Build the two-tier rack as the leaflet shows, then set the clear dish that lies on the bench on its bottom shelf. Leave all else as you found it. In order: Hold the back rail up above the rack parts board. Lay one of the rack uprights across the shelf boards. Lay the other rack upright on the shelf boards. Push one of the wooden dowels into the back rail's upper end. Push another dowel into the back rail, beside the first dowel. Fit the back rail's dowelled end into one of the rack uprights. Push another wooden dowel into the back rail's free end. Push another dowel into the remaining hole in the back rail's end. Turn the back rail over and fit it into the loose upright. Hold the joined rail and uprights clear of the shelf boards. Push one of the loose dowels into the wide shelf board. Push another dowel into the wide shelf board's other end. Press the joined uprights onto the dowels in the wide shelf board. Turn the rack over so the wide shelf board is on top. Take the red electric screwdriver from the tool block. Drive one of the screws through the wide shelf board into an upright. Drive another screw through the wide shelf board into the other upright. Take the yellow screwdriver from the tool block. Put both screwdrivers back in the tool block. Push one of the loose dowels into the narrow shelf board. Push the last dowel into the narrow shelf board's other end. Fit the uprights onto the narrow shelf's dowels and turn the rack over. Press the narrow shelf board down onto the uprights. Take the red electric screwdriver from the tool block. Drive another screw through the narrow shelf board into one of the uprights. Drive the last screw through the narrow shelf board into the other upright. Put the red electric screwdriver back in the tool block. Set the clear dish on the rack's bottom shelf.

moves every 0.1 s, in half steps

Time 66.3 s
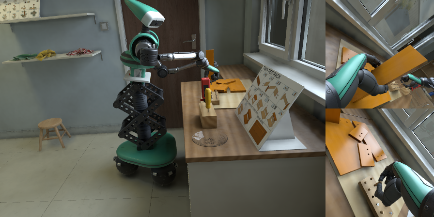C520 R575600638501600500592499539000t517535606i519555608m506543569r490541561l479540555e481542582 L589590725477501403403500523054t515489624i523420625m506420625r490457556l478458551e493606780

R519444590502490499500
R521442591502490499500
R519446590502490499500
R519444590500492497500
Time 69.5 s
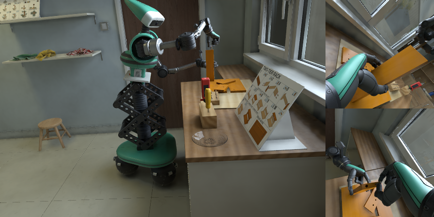C520 R592557723499600504576498565000t518535606i519554607m506543569r490541561l479540555e538531632 L589590725477501403403500523054t515489624i524420625m506420626r490457556l478458551e493606780

R504508499
R502508499
R500506500
R497506500
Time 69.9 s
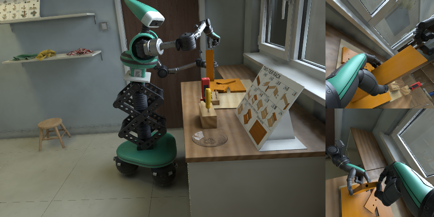C520 R593559723499600504576498565000t518535606i519554607m506543569r490541561l479540555e538532631 L589590725477501403403499523054t515489624i524420625m506420625r490457556l478458551e493606780

Ri500498500
hold
hold
hold
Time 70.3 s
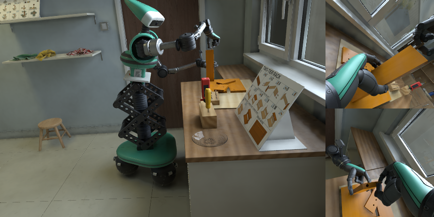C520 R593560723499600504576498565000t518535606i519554608m506543569r490541561l479540555e538532631 L589590725477501403403499523054t515489624i524420625m506420625r490457556l478458551e493606780

hold
hold
Rt500506497i501495497 Lt503469494i498515498
R500500500t501511494i502490494m500501499r500501499l500500499
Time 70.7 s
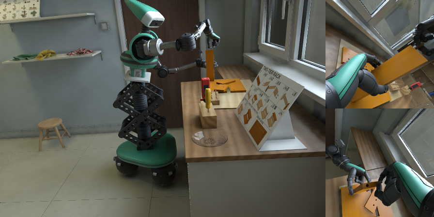C520 R593560723499600504576498565000t518536606i519554608m506543569r490541561l479541555e538532631 L589590725477501403403500523054t515489624i523420625m506420625r490457556l478458551e493606780

R500504500t502516491i503486490m500500497r500501498l500500498
R500508500m500500497r500500497
R500512500t502514493i503487492m500500497r499501497l500501498
R498516501t502515492i503486491m500501497l500501498
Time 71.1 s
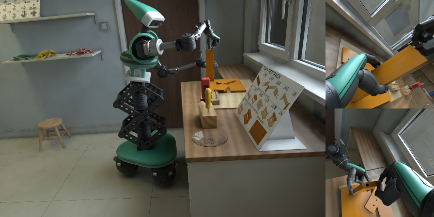C520 R593561723499600504576498565000t517537606i519554607m506544565r490542558l478541553e538533631 L589590725477501403403500523054t515489624i523420625m506420625r490457556l478458551e493606780

R497518500r500501498
R497520500r500501498l500500499
hold
Rt502512493i502488493
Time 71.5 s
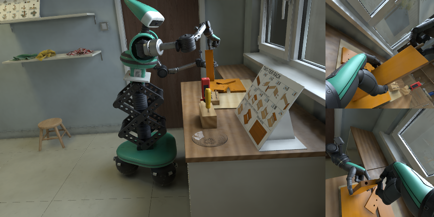C520 R593562723499600505576498565000t517540604i520551605m506545563r490543556l478541551e538534631 L588590725477501403403500523054t514490624i523421625m506420625r490457556l478458551e493606780

hold
Rm500501499
hold
R497508503
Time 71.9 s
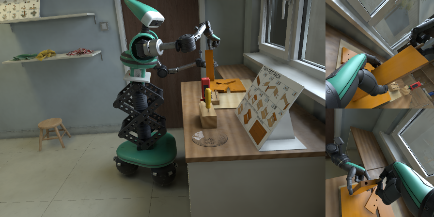C520 R593562723499600505576498565000t517541604i520551606m506546562r490543556l478541551e538534631 L588590725477501403403500523054t514490624i523421625m506420625r490457556l478458551e493606780

R497500503
R497494503t502511494i502489494m500499501
Rt501505497i500496497m500499504r500498502l501500501
Rt501496500i499506500m500499508r500498507l501498505
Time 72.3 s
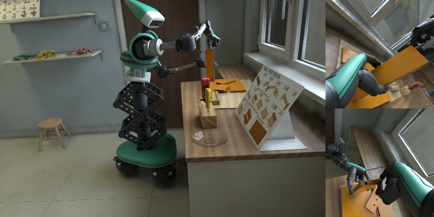C520 R593562723498600504576498565000t517540605i519551606m506544565r490542557l478541552e538533631 L589590725477500403403500523054t514490624i523421625m507420625r490457556l478458551e493606780

Rt500492501i498511501m500499509l500499505
Rr500499504l500499503
Ri499506501m500499503r500500502l500500502
Rm500500502r500500502
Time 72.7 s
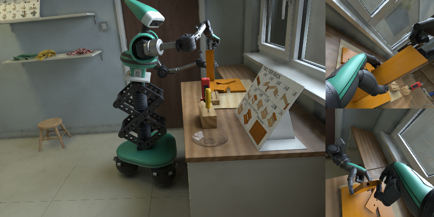C520 R593561723499600504576498565005t517533606i518562607m506543573r490541563l478540557e538533631 L589590725477500403403500523054t515490624i523421625m506420625r490457556l478458551e493606780

Rr500500502l500500502
R500494500r500500502
R500484500r500500502l501500501
R500474500499500498500l501500501e501478507
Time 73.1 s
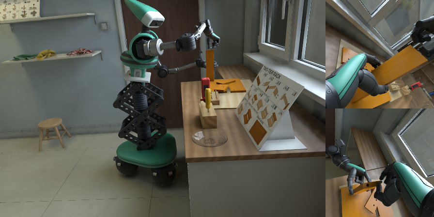C520 R593559723499600504576498565006t517532606i518562608m507543574r490541566l478540559e538533631 L589590725477501403403500523054t515490624i523421625m506420625r490457556l478458551e493606780

R498468501493500498500
R496470501492500496500l500499501
R498484501
R500494500
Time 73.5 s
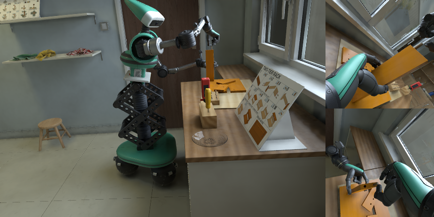C520 R593555724501600500576500565006t517532606i518562608m507543574r490541566l478539560e538528633 L589590725477501403403500523054t515490624i523421625m506420625r490457556l478458551e493606780

hold
hold
hold
hold
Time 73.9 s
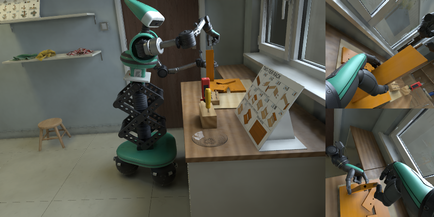C520 R593555723501600500576500565006t517532606i518562608m507543574r490541566l478539560e538528633 L589590725477501403403500523054t515490624i523421625m506420625r490457556l478458551e493606780

hold
Rt500503500i500497500
Rt500505500i500495500
hold
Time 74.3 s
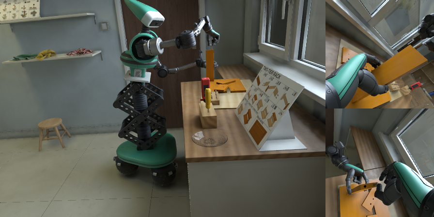C520 R593555723501600500576500565000t517536606i518559608m507543574r490541566l478539560e538528633 L589590725477501403403500523054t515490624i523421625m506420625r490457556l478458551e493606780

Ri500495500
Ri500495500
Rt500501500i500495500
Rt500502500i500496500
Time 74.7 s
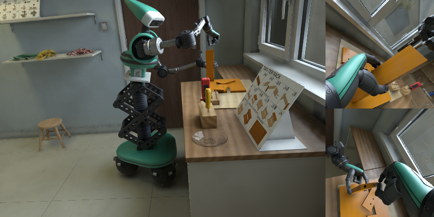C520 R593555723500600500576500565000t517538606i519553608m507543574r490541566l478539560e538528633 L589590725477501403403500523054t515490624i523421625m506420625r490457556l478458551e493606780

Rt500503500i500497500
R498502501t500504500
R498510501498500501500t500504500
R498518501t501503498i501495497r500500499
R498522501t501502498i501496497m500500497r500500497l501501498
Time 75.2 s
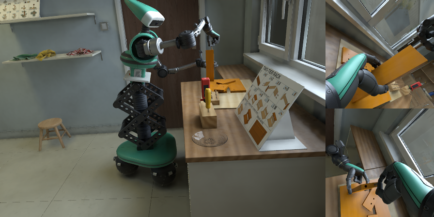C520 R592556724500600500576500565000t517541606i519552608m507543574r490541566l478539560e538529633 L589590725477501403403500523054t515490624i523421625m506420625r490457556l478458551e493606780

R497528500t502507495i502492495
R499532498t503517489i504484489m500500497r500500497l501500497
R499536498t504520488i504482488m500500497r500500497l500500498
R500540500t504520488i504481488m500500497r500500497l500500498
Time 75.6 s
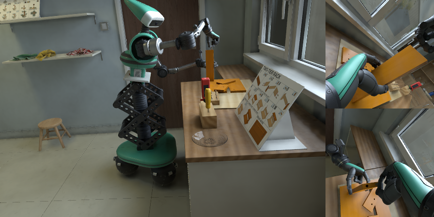C520 R592558724501600500576499565000t517541604i520551606m507544570r490540562l479539557e538530633 L589590725477501403403500523054t515490624i523421625m506420625r490457556l478458551e493606780

R502544499i504481487m500500497r500500497l500500498
R500548497t504520488m500500497l500501498
R500550497i504481488m500500497r500501498l500501498
R500552497t503517491i503483490m500501498l500501498
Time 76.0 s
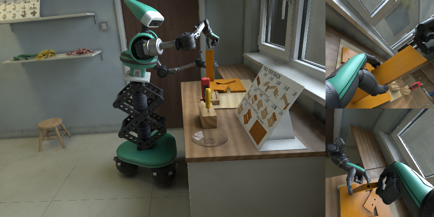C520 R592560724502600501576498565000t517542603i520551605m507544566r490541559l478540554e538532632 L588590725477501403403500523054t515489624i523420626m506420625r490457556l478458551e493606780

R502554499t503515493i503485492r500501499
R503550497t503511497i502488496
Rm500500501l501500501
Rt504511497i502488495r500500501
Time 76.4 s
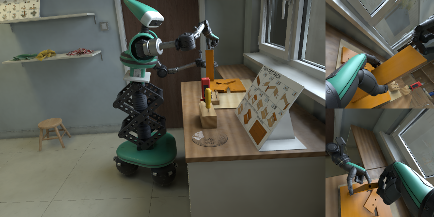C520 R592561724502600501576498565000t515543601i520550604m507545565r490542558l478541553e538532632 L588590725477501403403500523054t515489624i523420626m506420625r490457556l478458551e493606780

Rt504512497i502487495
R503538495
R503512495t504506500i501494498m500500502r500500502l500500501
R504486489t503495503i499505502m499500505r500499505l500500503
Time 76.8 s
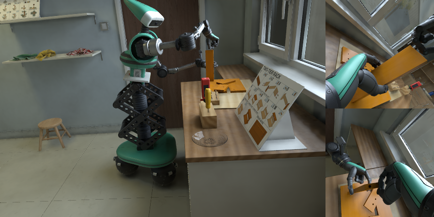C520 R592561724501600500576500565000t515543602i520550605m507544566r490541560l479541554e538532633 L588590724477501403403500523054t515489624i523420626m506420625r490457556l478458551e493606780

R499478467500504503500t502489505i498513503m499501505r500500504l500500503e490486475
R490484439500506500500r499501503l500500503e480490447
R480512411500508500500t500493502m500500502r500500502e469508423 Lt501469494i500515498
R478536392500508500500e456524407
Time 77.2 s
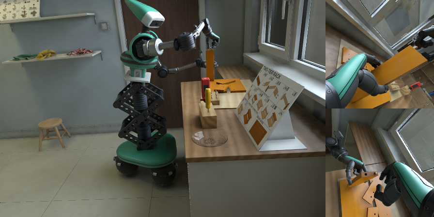C520 R590560712500600499578501562007t517532607i518562608m506545572r490541565l478541558e534531623 L589590725477501403403500523054t515489624i523420626m506420625r490457556l478458551e493606781

R480550385500510500500r500499501l500499501e445530403
R480554385500510500500m500500501r500499501e436530408
R478554387500510503500e428526414
R477552388500510503500m500499501l500499501e422520422
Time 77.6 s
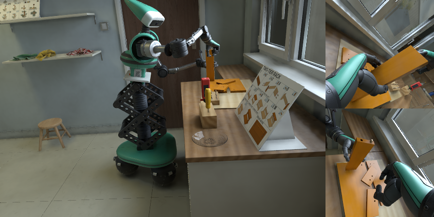C520 R585571688500600500583500557008t517531606i518563608m506545573r490540566l478540559e521537603 L589590725477501403403500523054t514489624i524420626m506420625r490457556l478458551e493606780

R475554386498510501500m500499501
R477552385500510500500l501500501
R480552385500510500500m500500501
R478552387498510501500
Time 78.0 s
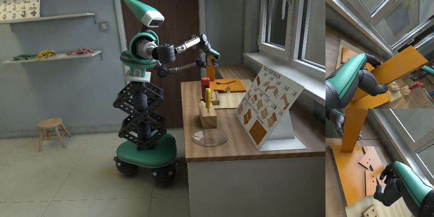C520 R580582664500600500587500550007t517531606i518563608m506544574r490540566l479539560e501541589 L589590725477501403403500523054t514489624i524420626m506420625r490457556l478458551e493605780

R478552387498510501500
R478552387500510500500
R478550389500510500500
R479548394498508501500
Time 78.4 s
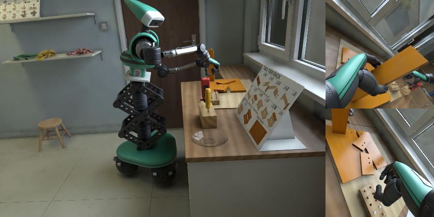C520 R575593640500600500590500544007t517531606i518563608m506544574r490540566l479539560e483540583 L589590725477501403403500523054t514489624i524420626m506420625r490457556l478458551e493605780

R481546400498508501500
R483542409500508500500
R485538417500508500500 Lt504469494
R485536427500506500500e469498497
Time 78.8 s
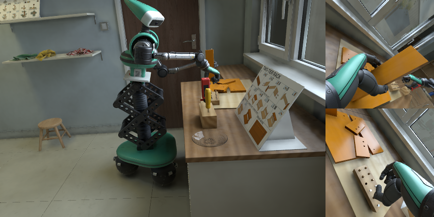C520 R571602620500600500592500538007t517531606i518563608m506544574r490540566l479539560e472538581 L589590725477501403403500523054t514489624i524420626m506420625r490457556l478458551e493605780

R488538440498506501500e480502498
R492542455e490504498
R497542477e502502499
R497540493e507504502
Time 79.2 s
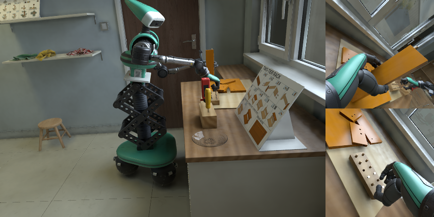C520 R570611610499600500593501536007t517531606i518563608m506544574r490540566l479539560e469539581 L589590725477501403403500523054t515489624i524420626m506420625r490457556l478458551e493606781

R498524501e506502501
Re501502502
hold
hold
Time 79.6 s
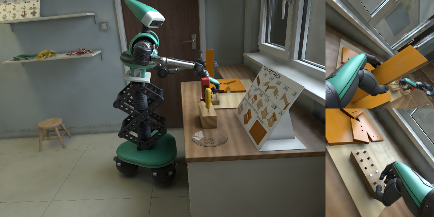C520 R569614611499600500593501536007t517531606i518563608m506544574r490540566l479539560e470539581 L589590725477501403403500523054t515489624i524420626m506420625r490457556l478458551e493606780

hold
R500502500
R501512502
R504524505
R503526503
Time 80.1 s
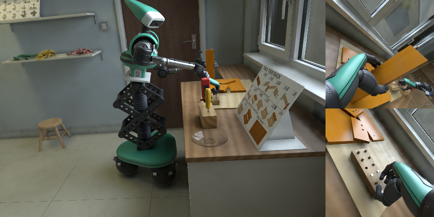C520 R570617611499600500593501536007t517531606i518563608m506544574r490540566l479539560e472540581 L589590725477501403403500523054t515489624i524420626m506420625r490457556l478458551e493606780

R501520502
R500512500
R500508500
hold
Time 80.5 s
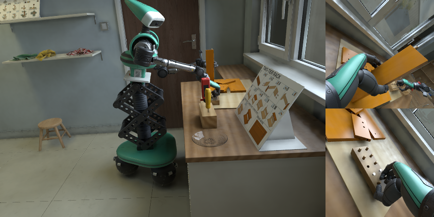C520 R570620611499600500593501536007t517531606i518563608m506544574r490540566l479539560e473540581 L589590725477501403403500523054t515489624i524420626m506420625r490457556l478458551e493606780

hold
Rt500503500i500497500
Rt500505500i500495500
hold
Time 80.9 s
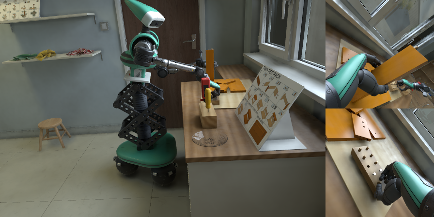C520 R570620611499600500593501536002t517535606i518559608m506544574r490540566l479539560e473540581 L589590725477501403403500523054t515489624i524420626m506420625r490457556l478458551e493606780

Ri501495500
Ri501495500
Rt500501500i501495500
Rt500499499i500499499
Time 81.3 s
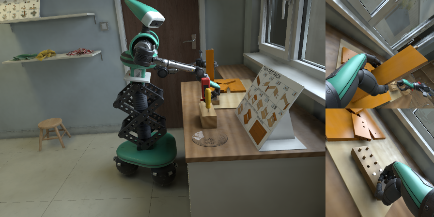C520 R570620611499600500593501536000t517535607i519555609m506544574r490540566l479539560e473540581 L589590725477501403403500523054t515489624i524420626m506420625r490457556l478458551e493606780

Rt501500498i500499498m500500498r500500498l500500498
Rt501502498i500498498m500500497r500500497
Rt500503499m500500497r500500497l500500497
R500496500i500498500m500500497r500500497
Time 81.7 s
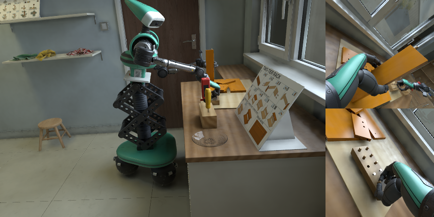C520 R570620611499600500593501536000t518535606i519555607m506544571r490540563l479539557e473540581 L589590725477501403403500523054t515489624i524420626m506420625r490457556l478458551e493606780

Rm500500497r500501498l500500498
R498494501l500501498
R498490501r500501499
R499482498
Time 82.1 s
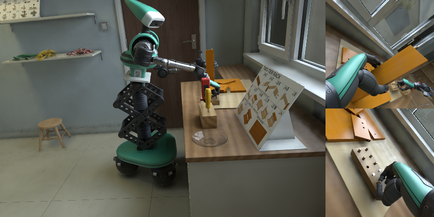C520 R570618611499600500593501536000t517536606i519555608m506544569r490541561l479540555e472540581 L589590725477501403403500523054t515489624i524420626m506420625r490457556l478458551e493606780

R500474500
R500464503
R500452510
R501444520500498500500
